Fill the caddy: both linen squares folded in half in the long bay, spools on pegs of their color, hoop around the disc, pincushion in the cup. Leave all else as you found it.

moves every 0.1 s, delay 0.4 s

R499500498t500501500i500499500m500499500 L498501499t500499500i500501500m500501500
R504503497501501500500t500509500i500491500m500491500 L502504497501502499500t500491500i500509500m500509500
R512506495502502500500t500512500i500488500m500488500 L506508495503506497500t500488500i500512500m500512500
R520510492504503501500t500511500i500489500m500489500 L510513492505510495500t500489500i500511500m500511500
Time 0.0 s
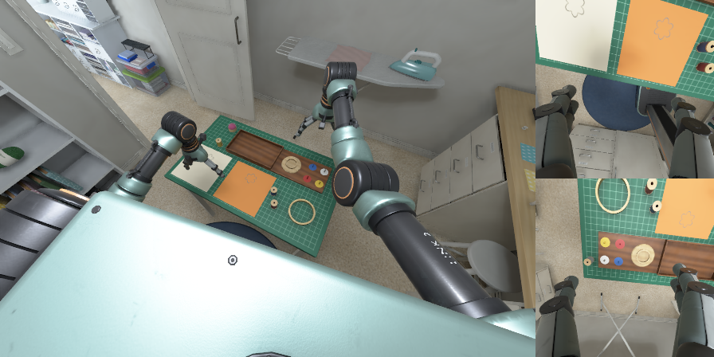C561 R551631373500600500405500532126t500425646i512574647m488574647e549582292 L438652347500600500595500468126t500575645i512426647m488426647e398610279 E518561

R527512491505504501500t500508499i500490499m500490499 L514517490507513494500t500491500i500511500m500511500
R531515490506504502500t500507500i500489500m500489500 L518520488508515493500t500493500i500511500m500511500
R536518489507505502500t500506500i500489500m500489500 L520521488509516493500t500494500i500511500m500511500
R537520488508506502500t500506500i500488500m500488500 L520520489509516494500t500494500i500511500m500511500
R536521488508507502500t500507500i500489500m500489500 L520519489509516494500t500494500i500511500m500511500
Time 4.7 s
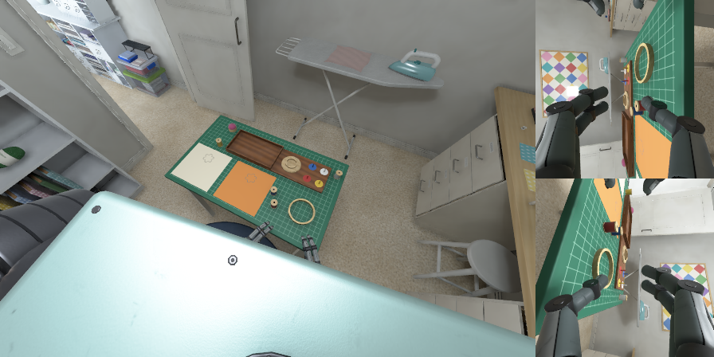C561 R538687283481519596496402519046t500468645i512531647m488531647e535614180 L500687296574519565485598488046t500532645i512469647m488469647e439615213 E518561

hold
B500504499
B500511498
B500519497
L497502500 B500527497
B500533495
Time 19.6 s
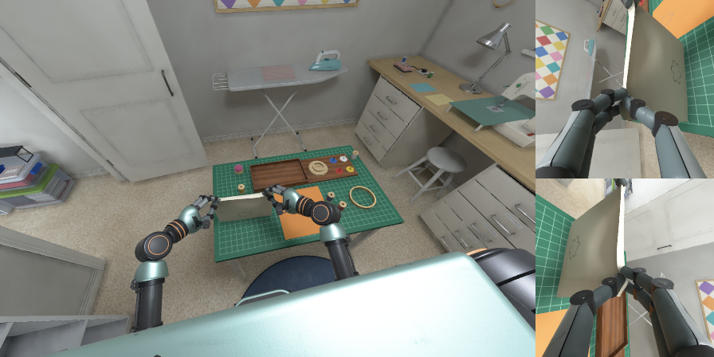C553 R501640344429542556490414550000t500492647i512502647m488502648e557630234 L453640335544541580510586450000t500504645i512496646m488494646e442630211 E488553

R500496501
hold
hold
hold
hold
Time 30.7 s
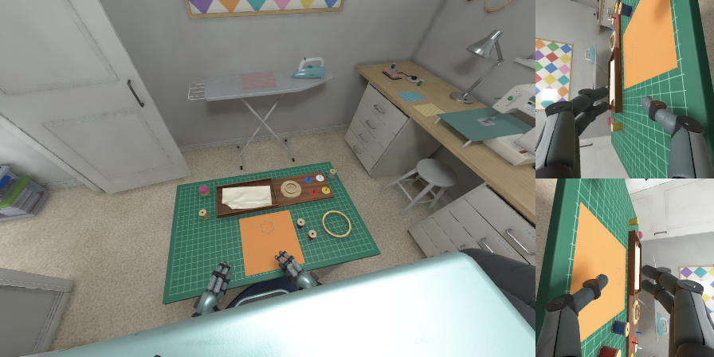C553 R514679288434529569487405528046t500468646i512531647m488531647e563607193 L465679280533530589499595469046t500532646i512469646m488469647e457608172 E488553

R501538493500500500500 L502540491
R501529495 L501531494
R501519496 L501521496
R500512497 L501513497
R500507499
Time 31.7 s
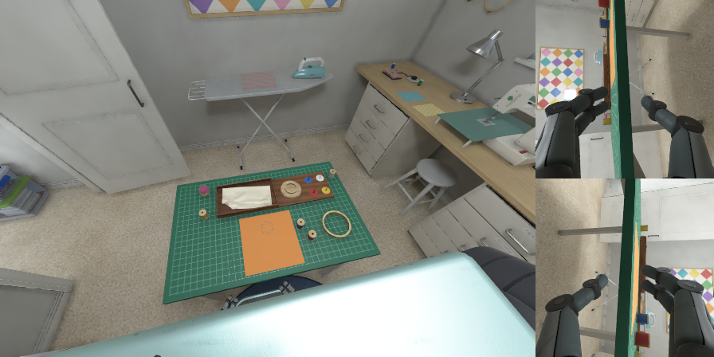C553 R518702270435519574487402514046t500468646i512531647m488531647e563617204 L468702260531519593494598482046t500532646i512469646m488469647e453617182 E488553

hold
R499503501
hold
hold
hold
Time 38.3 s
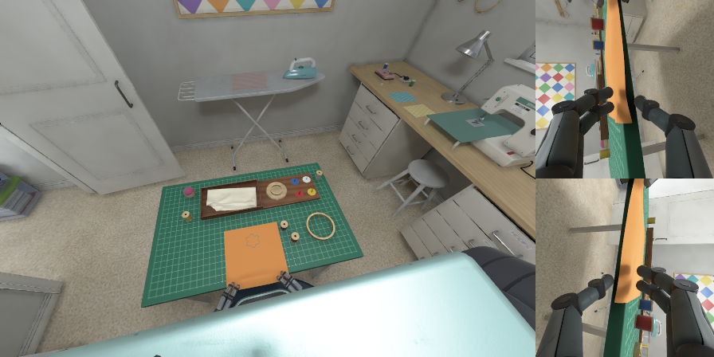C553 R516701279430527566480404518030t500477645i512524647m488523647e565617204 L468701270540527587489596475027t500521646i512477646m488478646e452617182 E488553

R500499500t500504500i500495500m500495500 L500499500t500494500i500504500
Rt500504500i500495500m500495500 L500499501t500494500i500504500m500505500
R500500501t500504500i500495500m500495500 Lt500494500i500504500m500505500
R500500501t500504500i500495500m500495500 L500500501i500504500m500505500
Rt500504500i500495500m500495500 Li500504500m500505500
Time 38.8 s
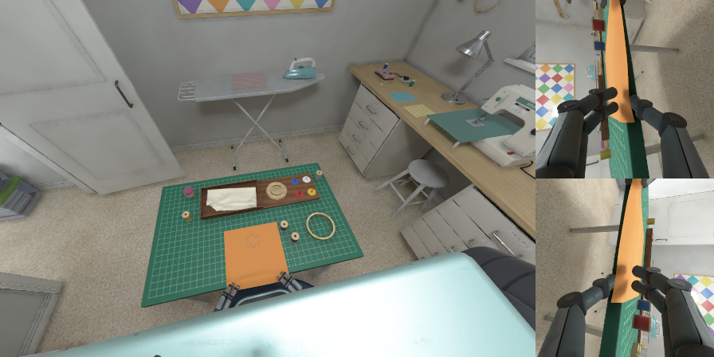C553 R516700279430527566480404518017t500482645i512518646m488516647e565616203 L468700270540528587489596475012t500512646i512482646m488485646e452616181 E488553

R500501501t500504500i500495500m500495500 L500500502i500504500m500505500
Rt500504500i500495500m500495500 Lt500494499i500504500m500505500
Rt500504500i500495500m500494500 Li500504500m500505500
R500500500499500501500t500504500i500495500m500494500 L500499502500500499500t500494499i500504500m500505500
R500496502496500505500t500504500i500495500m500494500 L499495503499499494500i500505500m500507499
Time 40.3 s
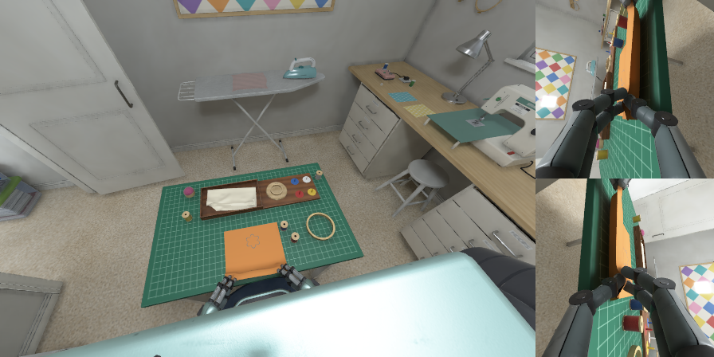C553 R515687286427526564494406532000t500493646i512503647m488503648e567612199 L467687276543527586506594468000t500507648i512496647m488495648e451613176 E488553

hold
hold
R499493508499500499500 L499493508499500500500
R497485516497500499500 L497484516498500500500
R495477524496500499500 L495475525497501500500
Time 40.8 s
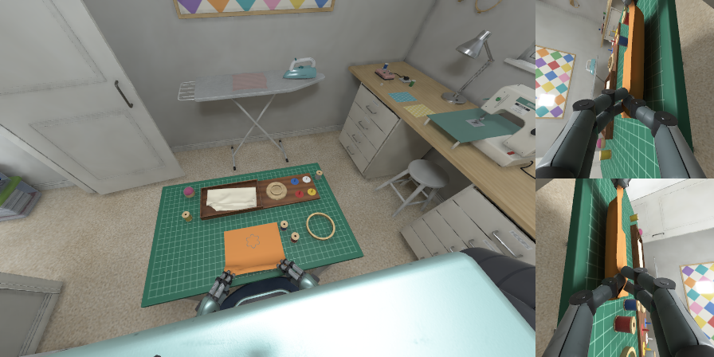C553 R515684288428527563494406533000t500493646i512503647m488503648e568611198 L466684279543528586507594467000t500506647i512496646m488495648e452612175 E488553

R494473529496500500500 L493471530496500499500
R494470531496500499500 L492467534495500499500
R494468532496500499500 L493465535495500499500
R495468531496500499500 L493466534496500499500
R495468531496500500500 L494467534496500499500
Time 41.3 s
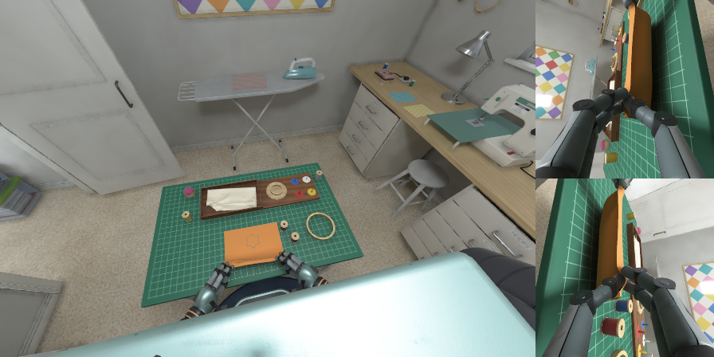C553 R513676295428531562493407537000t500493646i512503647m488503648e568611198 L465676286543530585507593464000t500505647i512496646m488495648e452612175 E488553

R496467531495501500500 L496466534495501499500
R497467530495502499500 L497467534495501499500
R498466529496504499500 L498466534496503499500
R500465528496505500500 L499466535496505499500
R501464527496506500500 L500466534496506499500
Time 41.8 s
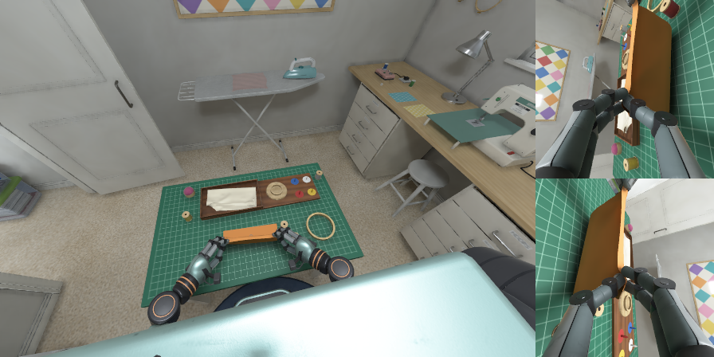C553 R510659311428536560491410543000t500493646i512503647m488503648e567614202 L461658304544536582508590456000t500505647i512496646m488495648e451616180 E488553

R502464526496506500500 L501466534496506499500
R503465525495507500500 L502467534496506499500
R504467523496507500500 L502468533496506500500
R503472519497506500500 L502474526497505500500
R502480513498504500500 L501482518498504500500
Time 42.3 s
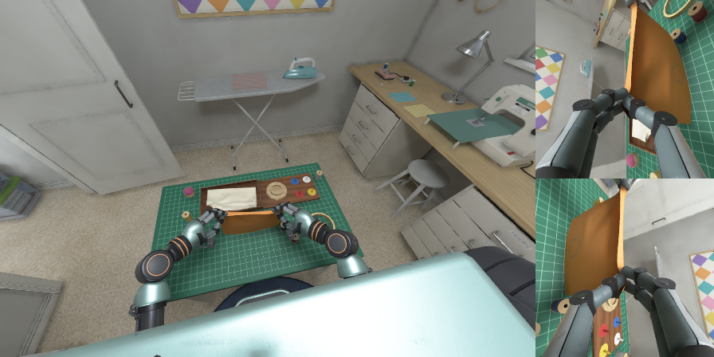C553 R510640326433541562494414550000t500493646i512503647m488503648e565621211 L461640321550542576506586449000t500505647i512497646m488494648e449626198 E488553

R501489506 L500491508
L500496502
hold
R500501498500500500500
hold
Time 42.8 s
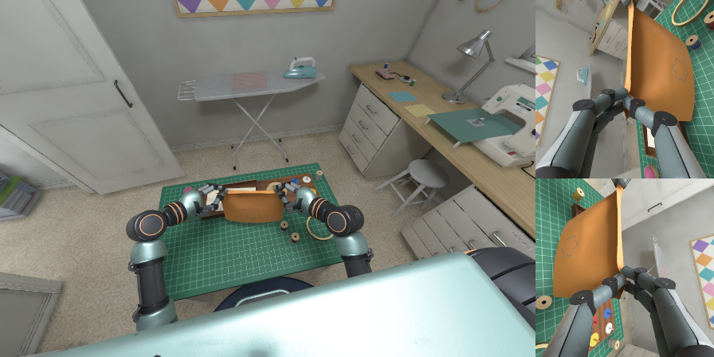C553 R512626336440545566499417556000t500493646i512503647m488503648e561627222 L462626335557546569501583444000t500505646i512497646m488494648e446631221 E488553

hold
hold
hold
R501500498 L500500498
L500500497
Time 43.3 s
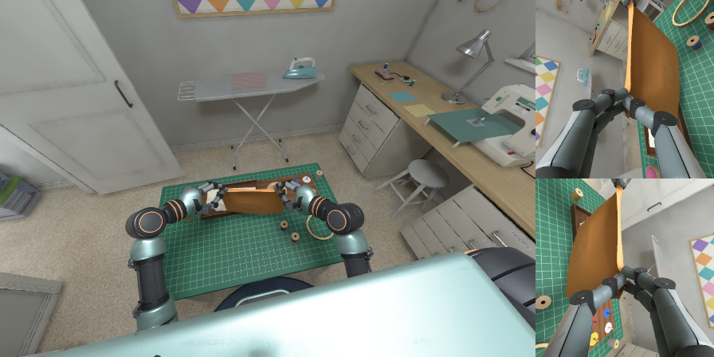C553 R512625336440545566499417556000t500493646i512503647m488503648e560627224 L462626335557546569501583444000t500505646i512497646m488494648e445631224 E488553

hold
R500501498
L500500499
Lt500481490
hold
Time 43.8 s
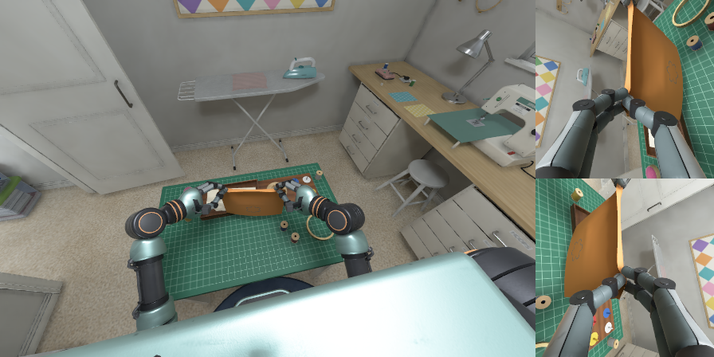C553 R512625336440545566499417556000t500493646i512503647m488503648e560627224 L462626335557546569501583444000t500504646i512497646m488494648e445631223 E488553

B502501506
B508505521
B515509539
B519513551
R496502503499500499500 B519512551
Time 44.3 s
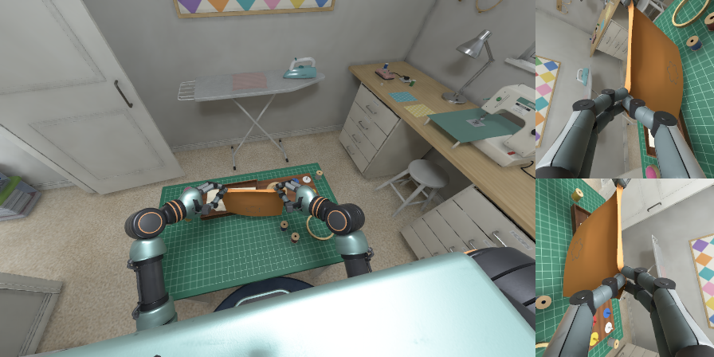C553 R512625336440545566499417556000t500493646i512503647m488503648e560627223 L462625335557546569501583444000t500504646i512497646m488494648e445631223 E488553

B515510541
B508505521
hold
hold
L504500498500500500500
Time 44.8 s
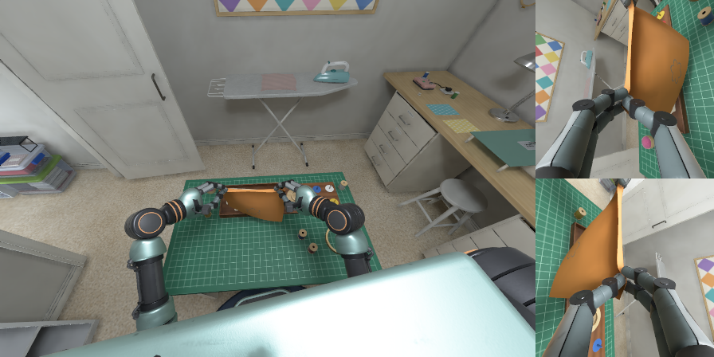C553 R512625335440546565498417556000t500493646i512503647m488503648e561627221 L463626334557546568501583444000t500504646i512496646m488494648e447631222 E488553

hold
hold
hold
hold
hold
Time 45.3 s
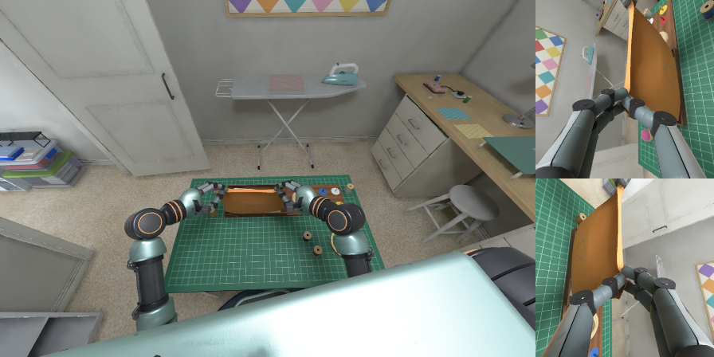C553 R512625336440545566499417556000t500493646i512503647m488503648e559627224 L462625335557545568501583444000t500504646i512496646m488495648e444631224 E488553

hold
hold
hold
R501512502 L500512501
R502524503 L502523503499500500500
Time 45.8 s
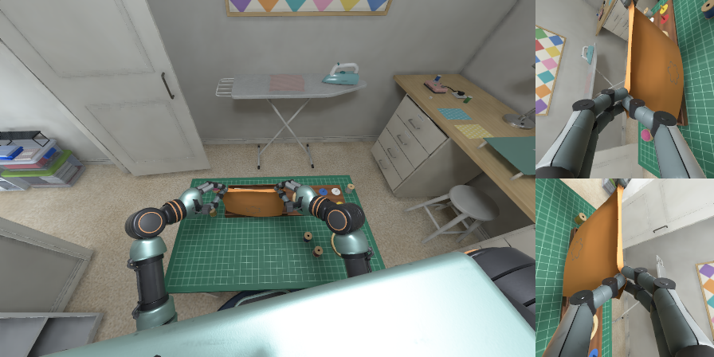C553 R512625336440546566499417556000t500493646i512503647m488503648e560627224 L462625335557545568501583444000t500504646i512496646m488495648e445631223 E488553

R502530503498500500500 L502530503498500500500
R501529505497500500500 L501529506498500500500
R500526515497500500500 L499526515497500500500
R499521526498500500500 L499520526
R499517534 L499516534498500500500
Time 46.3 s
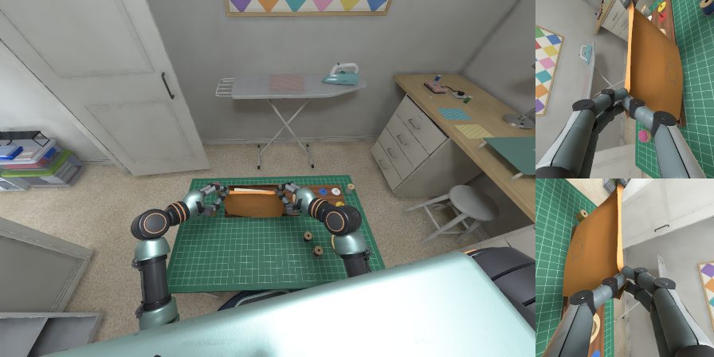C553 R512631337440546565499417556000t500493646i512503647m488503648e562627223 L463631336557546568501582443000t500504646i512496646m488495648e446631223 E488553

R499515536498500500500 L499515537
R499515536 L499514536498500500500
R499515535 L498515534
R499516533499500500500 L498516533
R499517533 L498517533
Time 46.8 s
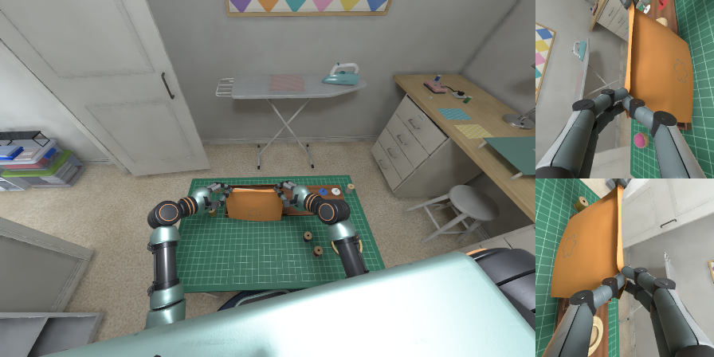C553 R512642348440548563499420560000t500493646i512503647m488503648e565629233 L463642347558549566501580440000t500504646i512496646m488495648e446631231 E488553

R500518533 L499518533
R500518532 L499518532
R499516528 L499516527
R499513521 L499512521
R499507511 L499507511
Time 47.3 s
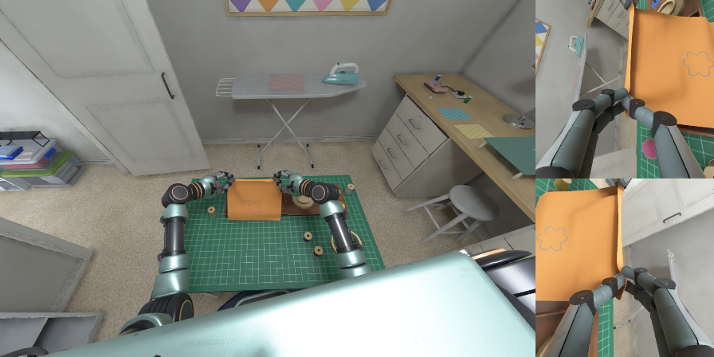C553 R512651367439550562499421562000t500493646i512503647m488503648e564631251 L462651366558549565501579439000t500504646i512496646m488495648e444628248 E488553

hold
hold
hold
hold
L500501500
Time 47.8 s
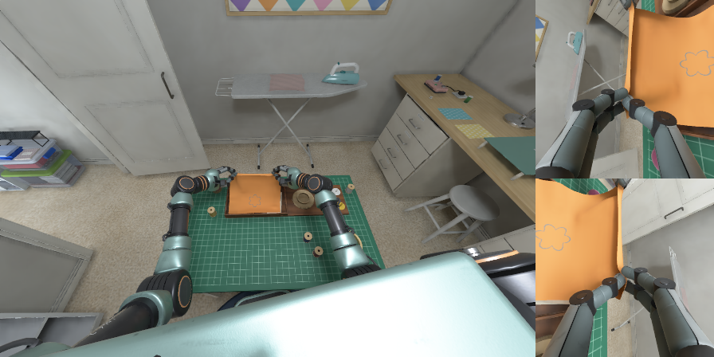C553 R511657378439550562499421562000t500493646i512503647m488503648e562630263 L462657376558550565501579439000t500504646i512496646m488495648e441624259 E488553

R500504499 L500503499499499500500
R500512495498500499500 L500512495498500500500
R501522491496500499500 L500522491496500500500
R500529489494500500500 L499529489494500500500
R500533487492500500500 L499533487492500500500
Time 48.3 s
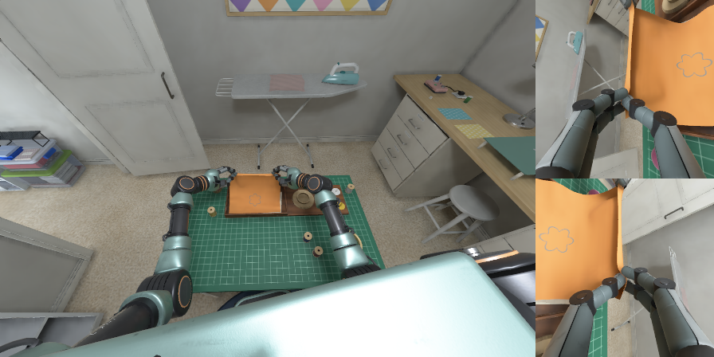C553 R511657378439550562499421562000t500493646i512503647m488503648e562630263 L462657377557550565501579439000t500504646i512496646m488495648e441624260 E488553

R500532487488500500500 L499533486488500500500
R500531485485500499500 L500532485485500500500
R500528483485500499500 L500528483484500499500
R500527478485500499500 L499527479485500499500
R500523474486500500500 L499523475487500500500
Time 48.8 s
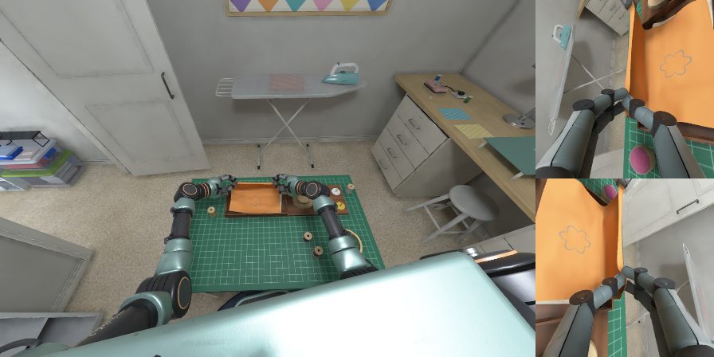C553 R511670373440556557498428569000t500493646i512503647m488503648e562630262 L462670372557556560502572431000t500504646i512496646m488495648e441624259 E488553

R500519472488500500500 L499520472488500500500
R500515473489500500500 L499516473489500500500
R499511478491500499500 L499511478491500500500
R499506488 L500506487495500500500
R500503495498500500500 L500503495498500500500
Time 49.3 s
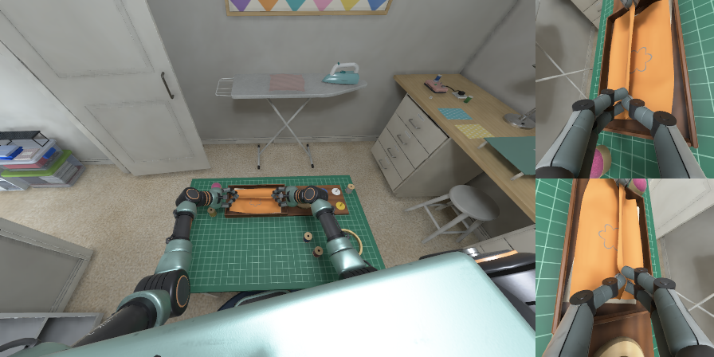C553 R511684362440569540498449586000t500493646i512503647m488503648e561630262 L462684361558569543502552414000t500503646i512496646m488495648e440624260 E488553

hold
hold
hold
hold
hold
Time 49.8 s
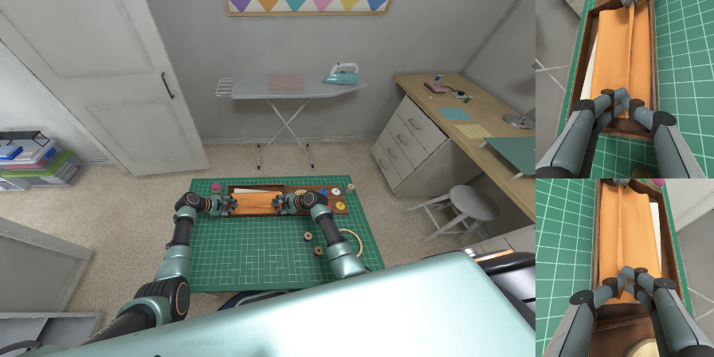C553 R511687355440573533498458591000t500494646i512503647m488503648e560631259 L461688354558573536502542409000t500503646i512496646m488495648e440625257 E488553

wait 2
R500500500t500505497i500496498m500494497 L500500500t500486492i500509495m500514493
Rt500493499i500509499m500508499 L500499500t500503498i500495499m500498497
R500499499t500479500i500522500m500522499 L500498499t500522500i500479501m500481499
R500497498501500500500t500476500i500524500m500522499 L500497498t500523500i500479501m500475499
R500491492503500500500t500480500i500521500m500522500 L500493492503500500500t500526501i500476501m500475500
R501484484506500500500t500490500 L500486486505500500500t500514500i500486500m500486500
R503476475509500500500t500496500 L500478478508500500500i500493500m500495500
R505472471510500500500 L499472472510500500500m500499500
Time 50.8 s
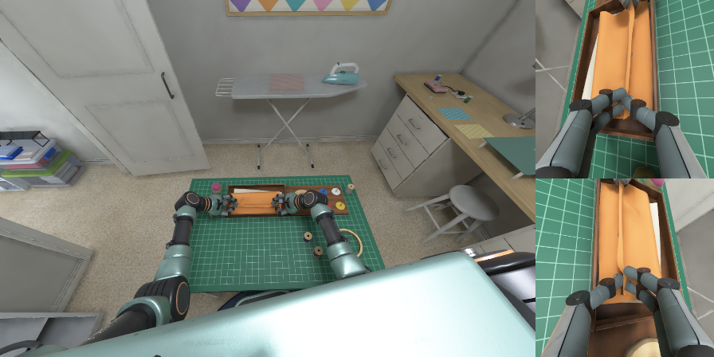C553 R511687355440573533498458591005t500487645i512510646m488509647e560631259 L461687354558573536502542409000t500507645i512491646m488492647e440625257 E488553

R509478473505502497500 L494474464510498500500
R513489479497504493500 L487478461507497500500
R517496483490506490500 L480484458504495500500
R520500483487507488500 L476486457503495500500
R523500482487507487500 L476487456503494500500
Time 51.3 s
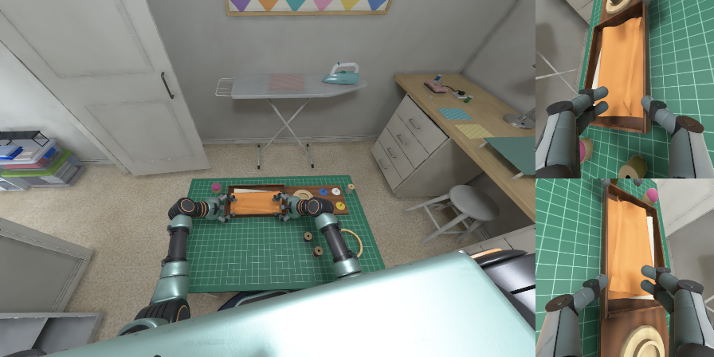C553 R512677346441569541498448585045t500468646i512531647m488530647e563631244 L461678346557570543502551414046t500532646i512469647m488469647e442630242 E488553

R524500480487507487500 L476487455503494500500
R524500480487508488500 L478488456502495500500
R523501481487508488500 L481489461502495500500
R523502482487507487500 L485491470502496500500
R523501482487507488500 L490495480
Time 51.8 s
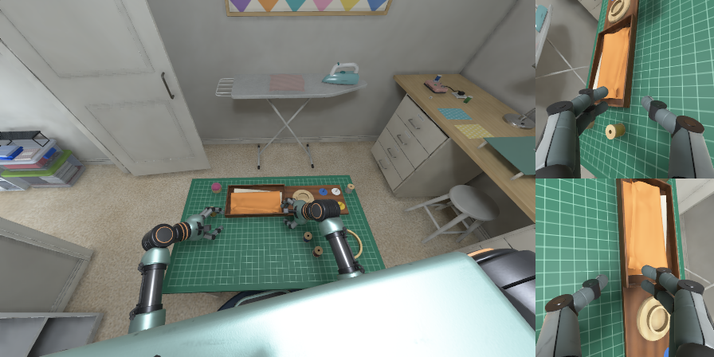C553 R522674336458584535499461592046t500468646i512531647m488531647e563631238 L451668325553566554509559420046t500532646i512469647m488469647e434630215 E488553

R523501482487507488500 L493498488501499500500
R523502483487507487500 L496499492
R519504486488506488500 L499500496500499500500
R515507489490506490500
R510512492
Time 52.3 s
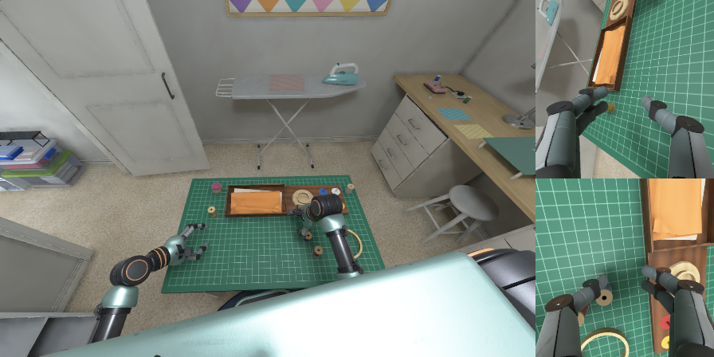C553 R535675327481597517506483598046t500468646i512531647m488531647e562631240 L442662308548564560515561422046t500532646i512469647m488469647e417621194 E488553

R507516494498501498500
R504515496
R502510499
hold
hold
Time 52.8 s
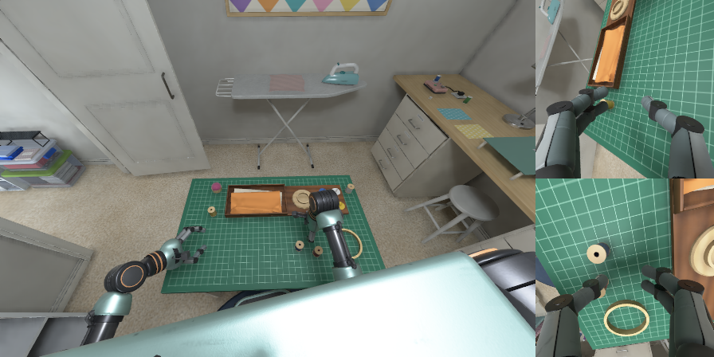C553 R544677319500600501515499599046t500468646i512531647m488531647e560631242 L440662306547564561516562423046t500532646i512469647m488469647e414618191 E488553

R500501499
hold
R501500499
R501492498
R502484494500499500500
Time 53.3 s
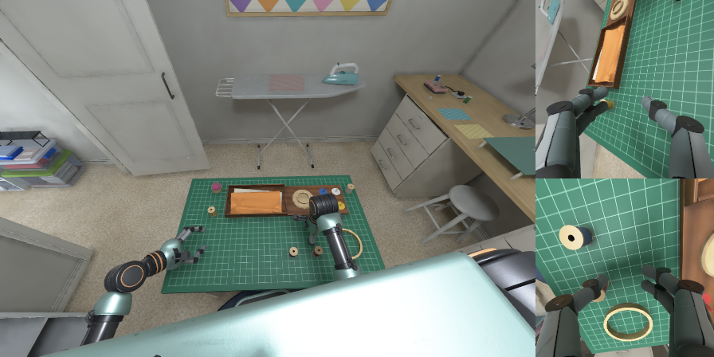C553 R545681319500600500515500599046t500468646i512531647m488531647e561631241 L440662306547564561516562423046t500532646i512469647m488469647e414618191 E488553

R503486481500494500500
R506493467500489500500
R508499457500486500500
R509501454500485500500
R508501456500485500500
R506501464500488500500
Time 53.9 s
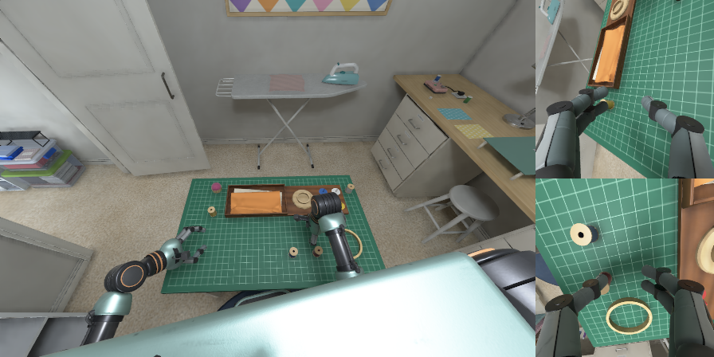C553 R545676315500600500511500599046t500468646i512531647m488531647e561631238 L440662306547564560516561423046t500532646i512469647m488469647e414618191 E488553

R504501475500492500500 L500501500
R504501483500494500500
R503502489499496500500
R502502494
R501501497500499500500
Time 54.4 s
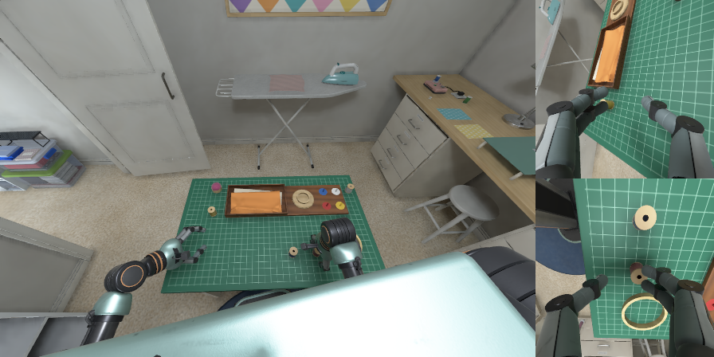C553 R549676294500600500486500599046t500468646i512531647m488531647e564624217 L440662306547564561516562423046t500532646i512469647m488469647e414618192 E488553

R500501499
hold
hold
hold
hold
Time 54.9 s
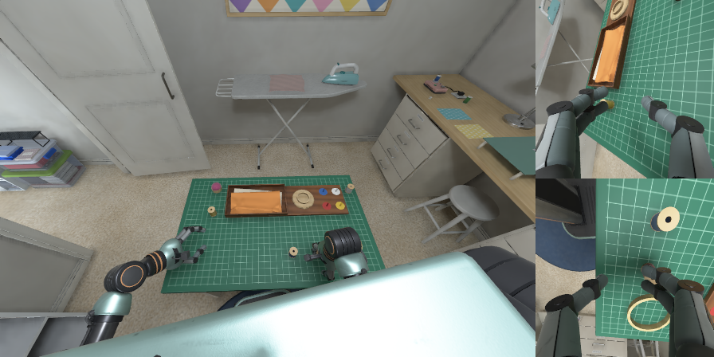C553 R550676289500600500480500598046t500468646i512531647m488531647e565621211 L440662306547564561516562423046t500532646i512469647m488469647e414618192 E488553

hold
R501502501
hold
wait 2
B502502505
B508506520
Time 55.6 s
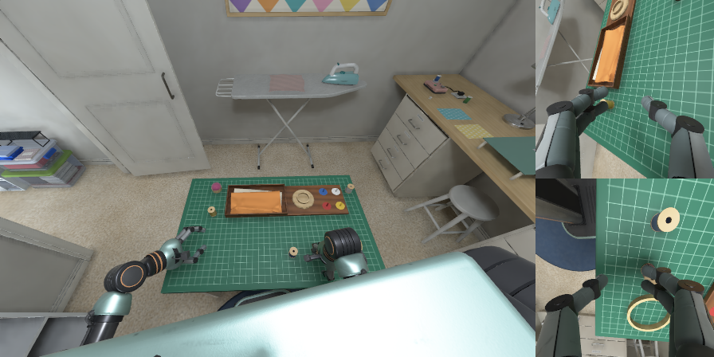C553 R550676289500600500480500598046t500468646i512531647m488531647e565621211 L440662306547564561516562423046t500532646i512469647m488469647e414618192 E488553

B515512538
B520516550
B520517551
B516514543
B508507523
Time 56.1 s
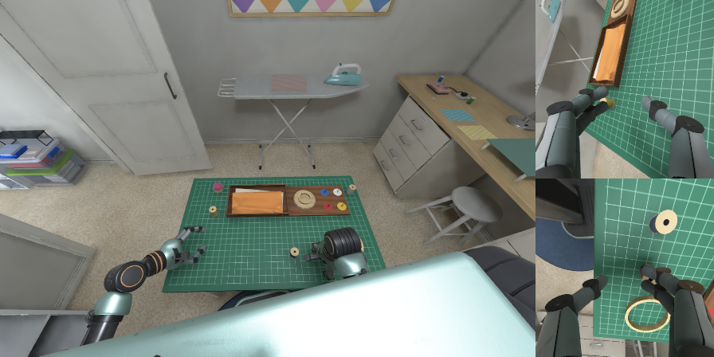C553 R549676289500600500480500598046t500468646i512531647m488531647e564621212 L440662306547564561515562423046t500532646i512469647m488469647e413618192 E488553

hold
hold
hold
hold
hold
